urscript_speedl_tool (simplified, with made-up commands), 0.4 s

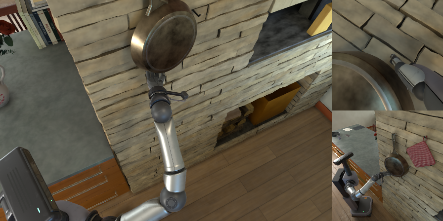R -37 636 634, -1 -63 78, -31 74 60, 0, tips 47 84 65, 19 51 76, 4 43 72, -10 47 75. Camera 2170, 0 84 55, 100 0 0

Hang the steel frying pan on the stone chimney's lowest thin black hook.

speedl(in_tool([0.011, -0.001, 0.003, 0.03, 0.00, -0.04]), a=5)
rq_move(255)
set_thumb([-0.003, 0.000, 0.000])
set_index([0.000, -0.006, -0.006])
set_middle([0.000, -0.006, -0.007])
set_ring([0.000, -0.004, -0.007])
